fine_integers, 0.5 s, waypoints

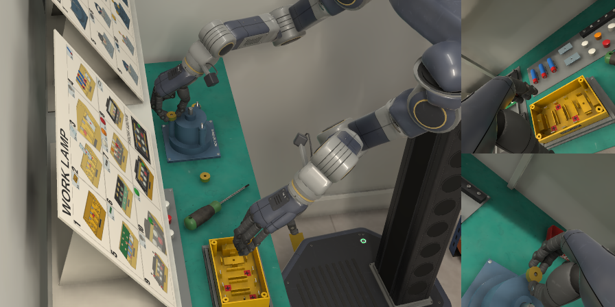R 520 -221 881, -1 0 -100, 99 -11 -1, 14, tips 11 32 123, 24 62 125, 6 61 124, -10 41 60, -21 40 54. L 425 247 939, 0 0 -100, -100 0 0, 96, tips 15 12 123, 21 -106 124, 4 -106 125, -13 -107 122, -28 -104 102. Base. Camera 794 1168 2146, -21 -68 -70, -96 27 3
51965,-22091,88130,-23356,-20910,31,1440,1147,3189,12329,2402,6152,12479,570,6106,12373,-959,4059,5952,-2115,3964,5388,42537,24663,93935,22208,-22206,7,9600,1506,1202,12308,2110,-10567,12423,401,-10621,12530,-1253,-10688,12155,-2814,-10438,10222,0,0,0

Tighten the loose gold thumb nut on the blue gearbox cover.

52154,-21915,88263,-30039,-9228,54,288,1848,3872,12150,2265,5882,12392,625,6025,12345,-960,4170,5675,-2122,4088,5152,42571,24721,93899,22200,-22201,21,9600,1506,1202,12308,2110,-10567,12423,401,-10621,12530,-1253,-10688,12155,-2814,-10438,10222,8,-8,-4
